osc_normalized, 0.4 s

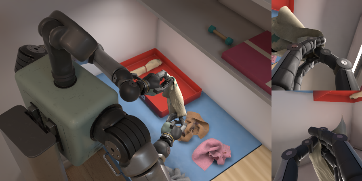R 512 -137 211, 93 29 -22, -30 95 0, 0, tips 0 -6 145, 23 -6 143, 0 9 149, -23 0 144. L 488 -57 430, 93 -1 -37, 37 -1 93, 0, tips 0 4 145, 23 7 143, 0 -13 148, -23 6 143. Base. Camera -284 -606 1349, 50 47 -73, 69 -73 1

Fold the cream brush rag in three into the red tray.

[0.000, 0.000, 0.000, 0.000, 0.000, 0.000, 1.00, 0.000, 0.000, 0.000, 0.000, 0.000, 0.000, 0.000, 0.000, 0.000, 0.000, 0.000, 0.000, 0.000, 0.000, 0.000, 0.000, 0.000, 0.000, 1.00, 0.000, 0.000, 0.000, 0.000, 0.000, 0.000, 0.000, 0.000, 0.000, 0.000, 0.000, 0.000, 0.000, 0.000, 0.000]
